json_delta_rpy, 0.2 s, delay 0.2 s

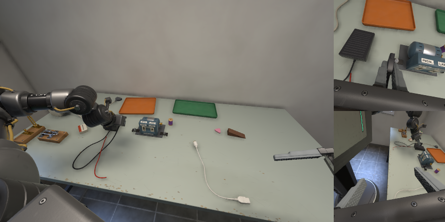R 333 -143 299, -20 86 -46, 84 39 37, 110. L 479 480 120, 65 19 -74, 28 -96 0, 12. Base. Camera 120 38 576, 72 35 -59, 44 -90 0

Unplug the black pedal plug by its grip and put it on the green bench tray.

{"right": {"position": {"x": 0.9, "y": 0.1, "z": -0.2}}, "left": {"position": {"x": 0.7, "y": 0.0, "z": -0.3}, "grip": 0.00}, "base": {"forward": 23.1, "left": 0.0, "turn_left": 0.0}}
